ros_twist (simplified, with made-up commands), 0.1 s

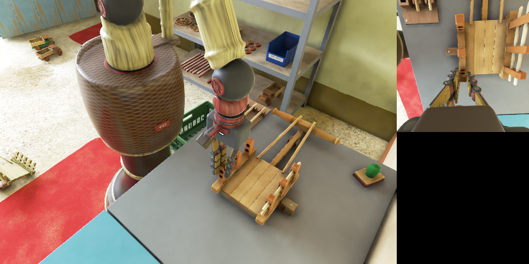R 536 -11 96, 1 0 -100, 98 20 0, 16. Base. Camera 856 -344 689, -56 43 -71, 61 79 0

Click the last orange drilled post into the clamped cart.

twist: {linear: {x: 0.000, y: 0.000, z: 0.000}, angular: {x: 0.00, y: 0.00, z: 0.00}}
gripper: {position: 0.033}
cmd_vel: {linear: {x: 0.000, y: 0.000}, angular: {z: 0.00}}
